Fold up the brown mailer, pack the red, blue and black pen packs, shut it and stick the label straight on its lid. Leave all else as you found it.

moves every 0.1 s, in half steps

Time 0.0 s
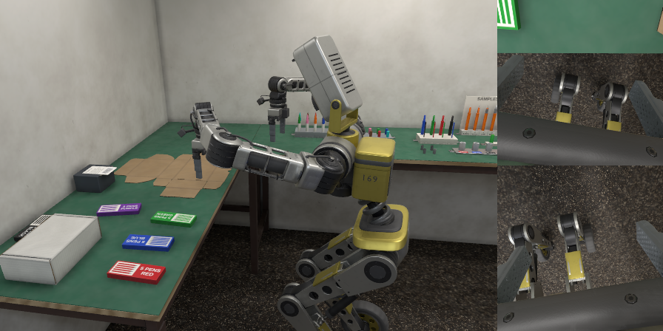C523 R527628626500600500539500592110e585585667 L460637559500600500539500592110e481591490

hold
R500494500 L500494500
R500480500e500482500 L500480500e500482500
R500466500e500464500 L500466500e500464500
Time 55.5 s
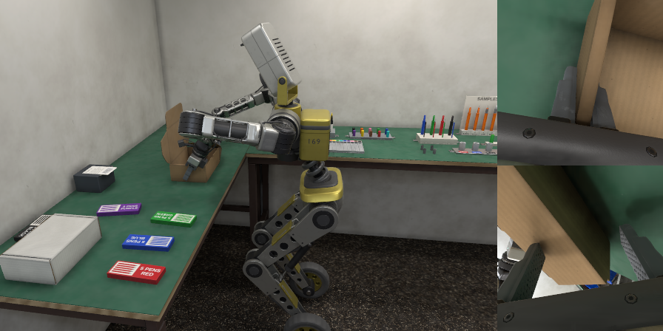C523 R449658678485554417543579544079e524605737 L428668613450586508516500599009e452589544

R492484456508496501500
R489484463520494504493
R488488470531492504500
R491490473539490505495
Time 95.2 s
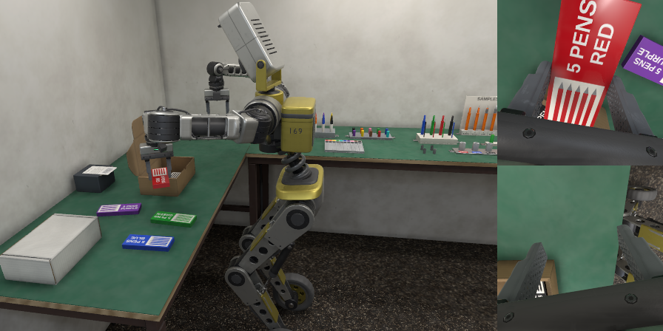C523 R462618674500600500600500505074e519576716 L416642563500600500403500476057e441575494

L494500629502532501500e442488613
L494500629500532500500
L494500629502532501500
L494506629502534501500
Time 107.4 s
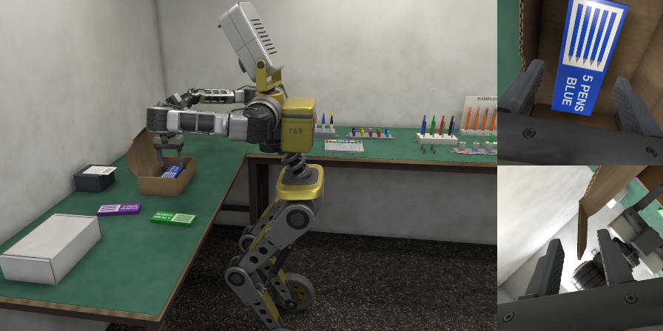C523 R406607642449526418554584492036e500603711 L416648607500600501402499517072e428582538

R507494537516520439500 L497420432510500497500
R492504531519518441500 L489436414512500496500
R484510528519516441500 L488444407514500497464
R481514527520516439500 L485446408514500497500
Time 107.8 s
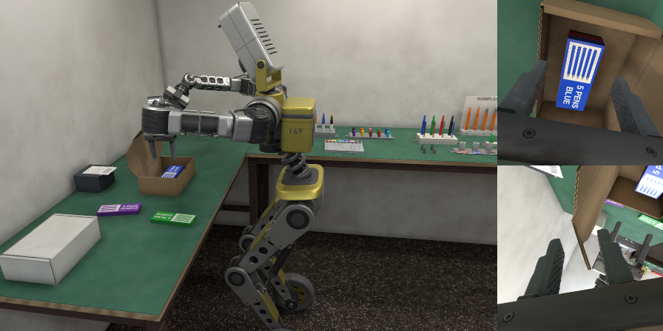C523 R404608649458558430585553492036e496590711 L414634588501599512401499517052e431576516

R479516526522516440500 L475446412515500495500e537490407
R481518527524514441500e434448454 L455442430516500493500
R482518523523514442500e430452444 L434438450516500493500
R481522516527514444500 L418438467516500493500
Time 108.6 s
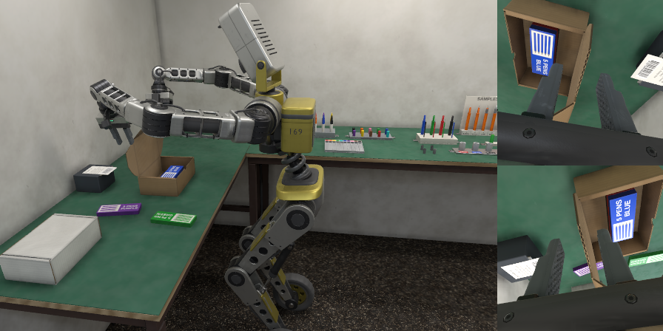C523 R398618652499593463598494483036e469575689 L385613573512593534402506517036e434575509

L488538514503500499500
R500500500 L501532513
hold
hold
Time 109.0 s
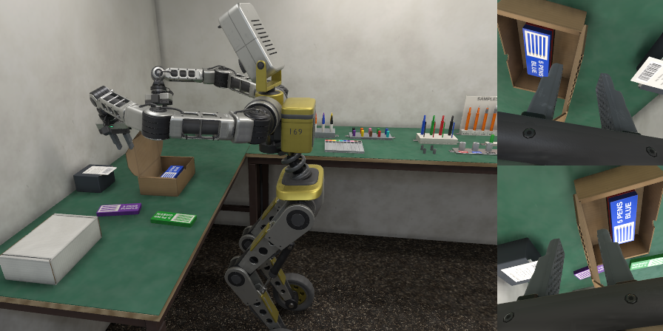C523 R398618652499593464598494483036e468575688 L384618575512593534402506517036e433577511

hold
R501522487499500504500 L505520504500498504500
R500542478500498506494 L507540509501498507494
R501542481 L506544511
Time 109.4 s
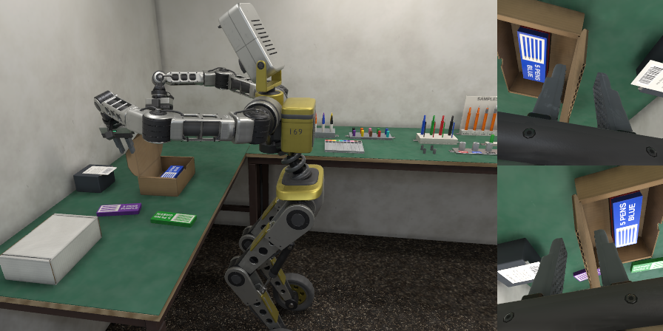C523 R398624649497593464599497484030e469577689 L385624576509593535401503517030e433579509

R499532487500500500486 L504534512500500500486
R499520493 L501520507
R499510497500500500484 L501510503500500500484
R503504499500502500500 L502502501500496500500e501492498
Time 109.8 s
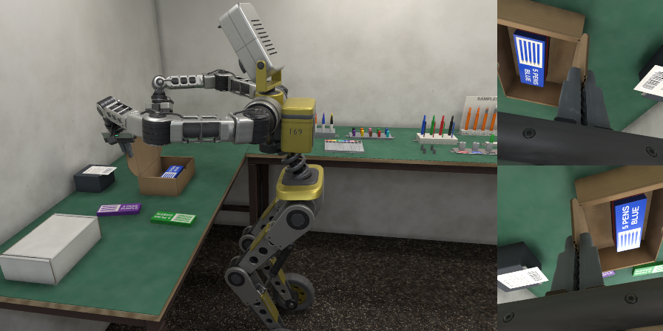C523 R398627648497593464599497483002e468579689 L386627578509593535401503516002e433581509

R503502499500508500500 L502502501500490500500
R508502497500524500500 L506502500500476500500
R513502494502542501500 L513502501500458500500
R518502492501560503500 L520502504501440503500
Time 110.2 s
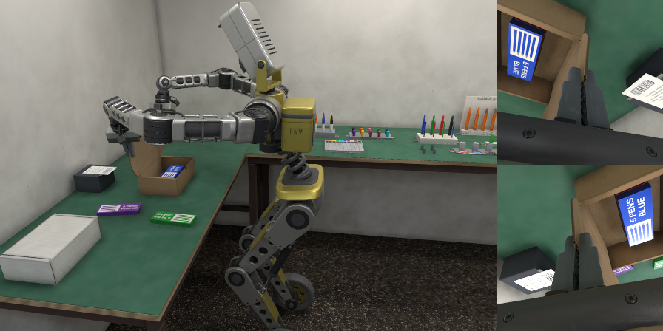C523 R400627647488593467592498460002e472578693 L388627578500594535400502493002e435580505

R522502487499572502500 L524502505503428503500
R524502484497578503500 L526502510505422504500
R521502480496578505500 L525502512505420504500
R517502479497578507500 L524502516506422507500
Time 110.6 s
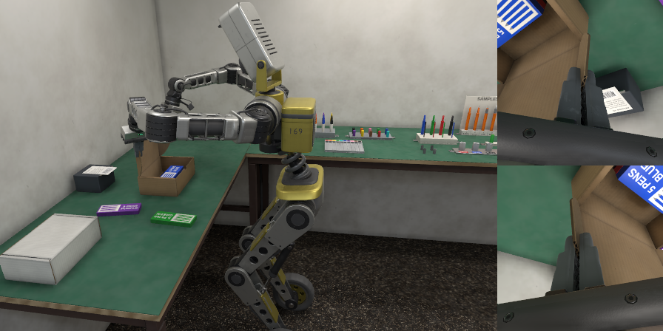C523 R405628644468592479556501417002e479573699 L394627579476592530420499440002e439576498

R516502476497576507500e502464490 L521502517506424507500
R514504475496574509500e491464479 L520504519507424509500
R514504475497574514500 L520504521508426512500
R514506475494570519500 L522506522510430517500e483478549
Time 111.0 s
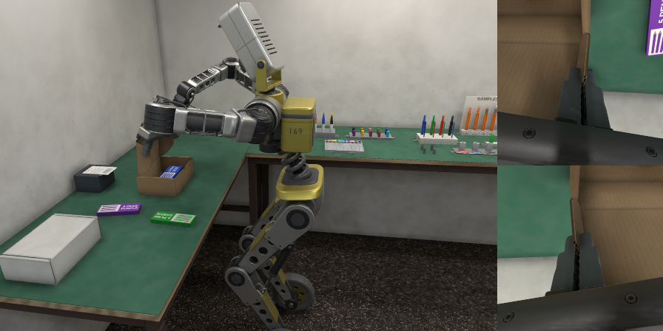C523 R408629639453588500503502400002e478566695 L399628583455588515465498406002e437571503

R514508475495564524500 L520508519511436522500
R520512482497544529500 L523512511511456526500
R523518490502522533500 L526518504509480532500
R526522495503506536500 L527522498505494536500
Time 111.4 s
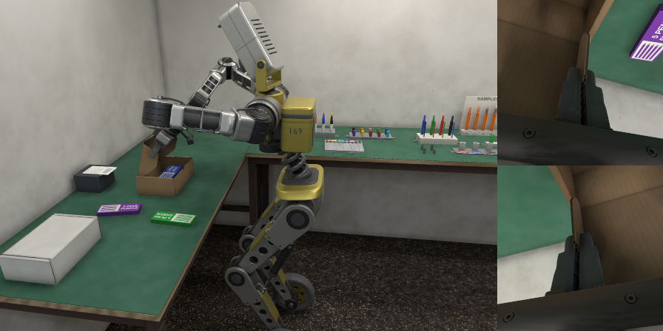C523 R413632635435575514476498403002e474565690 L404632585434575508491503400002e434570511

R527524498506500535500 L527524496503500536500
R524526499506498533500 L524526494502504533500
R520526497507496531500e480530490 L521526496503504531500
R516522498505498526500e481526488 L517522496502500527500
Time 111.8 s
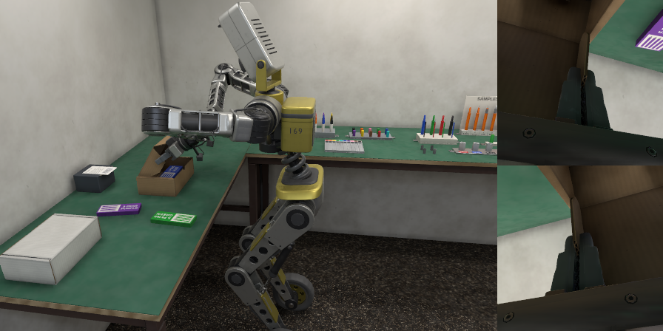C523 R418637635418555516479497402002e470572689 L409637584418555512488503401002e431577515

R512516498501500518520 L512516498501500518500
R507510499501500509500 L504508500501500509500
R503504499
hold
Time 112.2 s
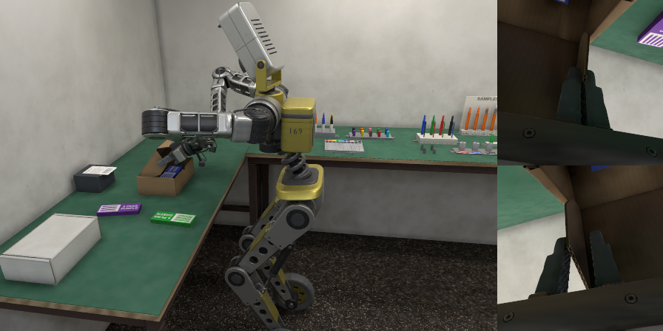C523 R419639634415550516480497402022e468575688 L410638584414550512487503401002e430580518

R500500500501500498500
R517504500501496487500
R536512501502492473500
R549518500498494461500
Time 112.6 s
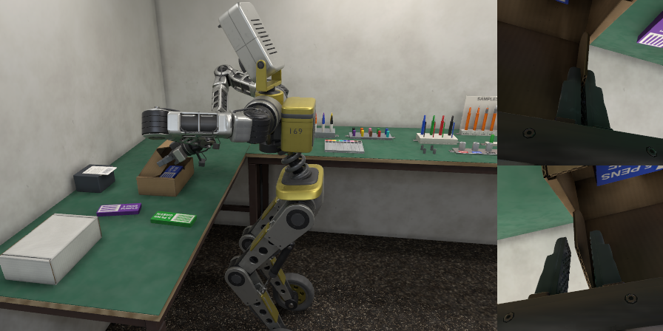C523 R424641634422561514483500402022e470574690 L410638584414550512488503401002e430580518

R555520498495498453500e523470518
R551512503493498452500e528464516
R547502512493500454540e536470527
R535490546494500457540e564480551
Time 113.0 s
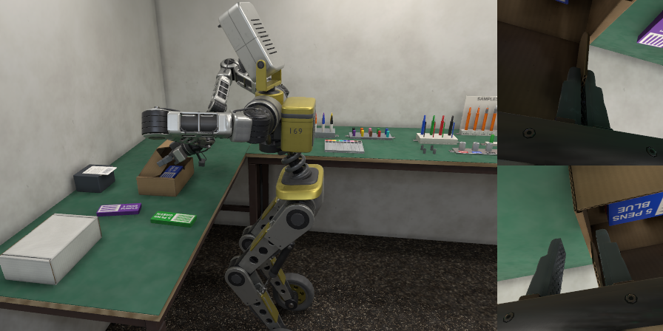C523 R435642636448585509483500401049e477567694 L410638584414550513487503401002e430580518

R520480579496498462536e588486565
R508464587500488463500
R501450574502472462500
R488434540506450468500
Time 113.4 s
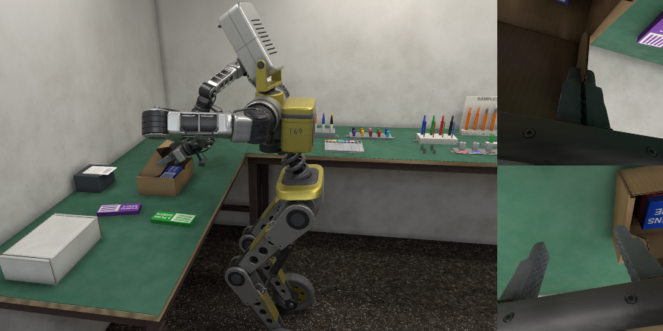C523 R436633653471596503498502400069e495564706 L410638584414550512488503401002e430580517

R478424511512432475500
R474420494516424476500
R472422489513422477500
R470436468509422478500
